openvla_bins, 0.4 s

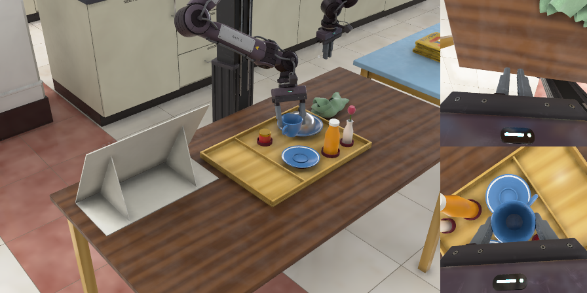R 244 -82 1803, 11 99 9, -98 12 -16, 71. L 447 -382 2207, 5 79 61, -75 43 -50, 12. Base. Camera 1062, -1 -83 -56

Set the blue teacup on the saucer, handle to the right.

149 170 100 129 171 157 142 128 128 128 128 128 128 29 128 128 128
